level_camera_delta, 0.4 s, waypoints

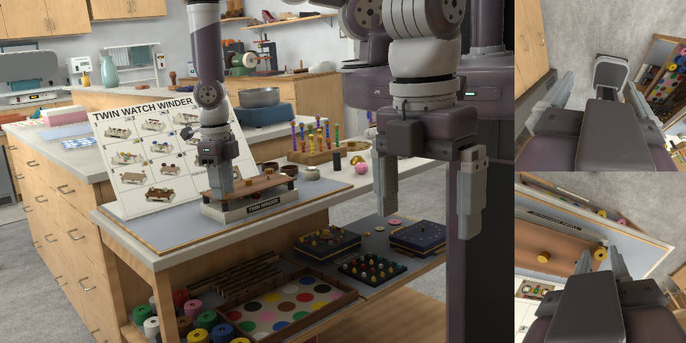R -111 313 1016, 0 100 0, -41 0 -91, 36. L 171 206 498, 0 100 0, -60 0 80, 94. Base. Camera 401, -3 26 96, 99 10 0

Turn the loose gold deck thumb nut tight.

R501502500500490500500 L500500500500500500500 B500500500
